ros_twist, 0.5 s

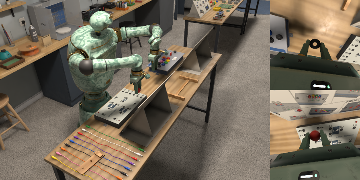R 547 -194 145, 1 1 -100, 3 -100 0, 34. L 511 121 138, -1 0 -100, -2 -100 0, 36. Base. Camera 1217 -1316 1035, -43 70 -56, 87 50 -5

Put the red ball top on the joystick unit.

right_twist: {linear: {x: 0.000, y: 0.001, z: 0.000}, angular: {x: 0.00, y: 0.00, z: 0.00}}
right_gripper: {position: 0.024}
left_twist: {linear: {x: 0.000, y: 0.001, z: 0.000}, angular: {x: 0.00, y: 0.00, z: 0.00}}
left_gripper: {position: 0.001}
cmd_vel: {linear: {x: -0.008, y: 0.230}, angular: {z: 0.197}}
